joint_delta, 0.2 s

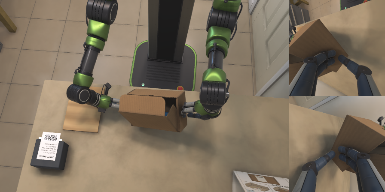R joints 11 24 47 32 -87 -101, 563 -122 62, 1 96 -28, 19 27 94, 7, tips 0 -13 145, 12 11 147, -12 11 147. L joints -6 23 85 -11 -106 -95, 598 121 175, -5 -49 -87, 13 86 -49, 6, tips 0 12 145, 12 -11 147, -12 -12 147. Torso joints 781. Base. Camera 947 14 1193, -37 -7 -93, -13 99 -2

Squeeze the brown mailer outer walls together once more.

R491490529489508504508t500500500i500508503m500509502 L500479519511524508513t500500501i500485504m500489504 B500500500
